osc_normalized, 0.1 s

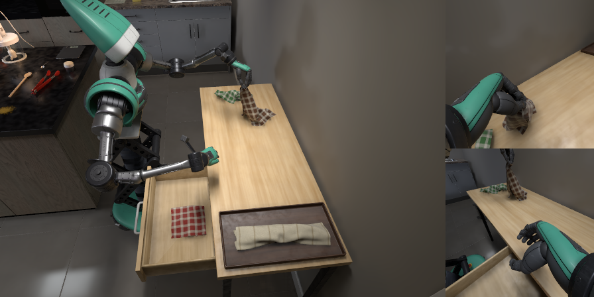R 366 -307 985, -28 48 -83, 85 53 2, 50, tips 15 15 124, 21 79 125, 4 79 125, -13 80 122, -28 82 109. L 624 76 1104, 7 -37 -93, -97 17 -15, 0, tips 15 -38 125, 21 -49 125, 5 -49 126, -13 -47 121, -28 -49 110. Base. Camera 354 -1139 1863, 9 71 -70, 99 -12 0

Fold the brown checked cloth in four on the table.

[0.025, 0.024, 0.022, 0.065, 0.030, -0.056, -0.03, 0.000, 0.000, 0.000, 0.000, 0.000, 0.000, 0.000, 0.000, 0.000, 0.000, 0.000, 0.000, 0.000, 0.000, 0.000, -0.041, 0.001, 0.073, -0.039, -0.007, 0.006, 1.00, 0.000, 0.000, 0.000, 0.000, 0.000, 0.000, 0.000, 0.000, 0.000, 0.000, 0.000, 0.000, 0.000, 0.000, 0.000, 0.000, 0.000, 0.000]
